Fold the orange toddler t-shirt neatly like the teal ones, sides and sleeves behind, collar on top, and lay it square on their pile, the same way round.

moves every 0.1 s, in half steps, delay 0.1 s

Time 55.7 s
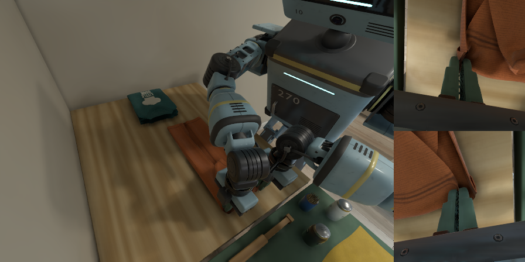C543 R531630316498600502550503413002e524561390 L562631334491600499450496587004e626569283

R500476500499500498500 L500478500
R500470500498500499500 L500470500496500499500
R500466500498500499500 L500466500
R498466501497500497500 L500466500496500499500
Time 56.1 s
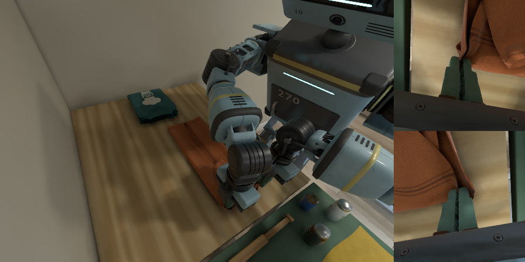C543 R531624316499600502550502413002e523558390 L562626334492600495451500587003e624566284

R498466501497500497500 L500468500496500499500
R500468500496500499500 L500470500496500499500
R500472500 L500472500496500499500
R500478500498500499500 L500476500
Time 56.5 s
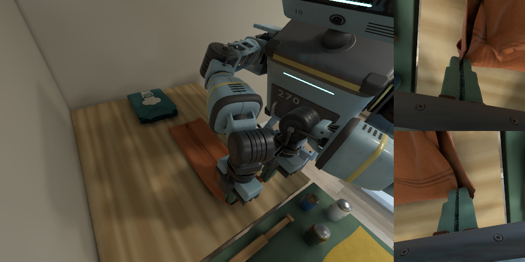C543 R531617316501600499550498413002e521554392 L562619334492599492451503587003e622562284

R499482498 L500482500498500501500
hold
R502498499 L500498500
hold
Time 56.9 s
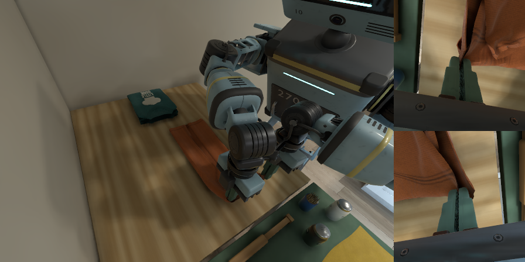C543 R530614316501600498550497413002e521552393 L562615334492599491451504587003e622560285

R500500500
hold
R500498500 L500498500
R499490498498500499500 L499486498
R499480498 L501474498498500501500e502480499
R499474498498502499500 L502470499e499476502
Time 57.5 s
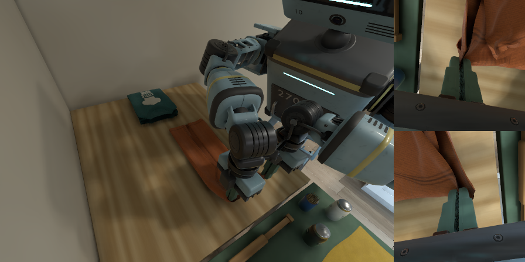C543 R531613316502600497550497413002e520552393 L562614333492599491451504587003e622559285

R500470500 L500470500e499478502
R500464500498500499500 L500466500498500499500
R500462500 L500462500
R500458500498500499500 L500458500498500499500
